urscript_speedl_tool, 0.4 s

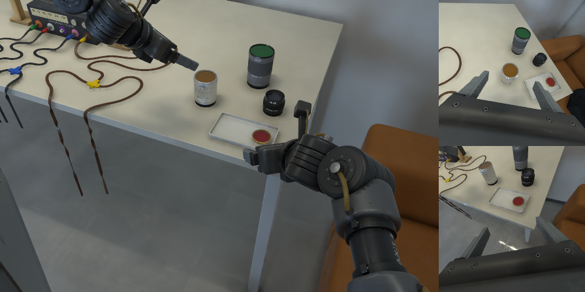R 126 575 562, -16 64 75, 98 -1 21, 99. L -79 512 813, 59 66 46, 62 0 -79, 94. Camera 686, 2 71 71, 100 -3 0

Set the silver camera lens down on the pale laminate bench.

halt
